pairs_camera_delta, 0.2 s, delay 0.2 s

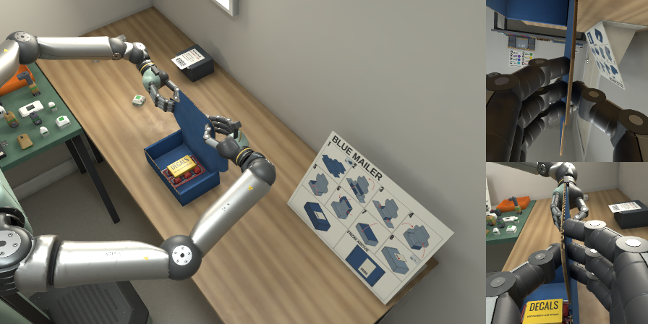R -94 -106 1256, -62 -57 54, 79 -45 42, 0, tips 0 -9 144, 23 5 146, 0 6 146, -23 6 146. L -240 -197 1435, 57 79 -21, 79 -46 41, 0, tips 0 9 144, 23 -5 146, 0 -5 146, -23 -5 147. Base. Camera 1200, 0 -60 -80

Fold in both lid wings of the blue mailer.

R: position x=-9 y=+7 z=-4 rotation rx=+9.0 ry=+9.2 rz=-6.9 thumb thumb_x=+0 thumb_y=+29 thumb_z=-20 index index_x=+0 index_y=-16 index_z=-8 middle middle_x=+0 middle_y=-17 middle_z=-8 ring ring_x=+0 ring_y=-16 ring_z=-8 | L: position x=+0 y=-1 z=+1 rotation rx=+0.0 ry=-0.1 rz=-0.1 thumb thumb_x=+0 thumb_y=-29 thumb_z=-20 index index_x=+0 index_y=+17 index_z=-9 middle middle_x=+0 middle_y=+17 middle_z=-9 ring ring_x=+0 ring_y=+18 ring_z=-10 | base forward=+0 left=+0 turn_left=+0.0
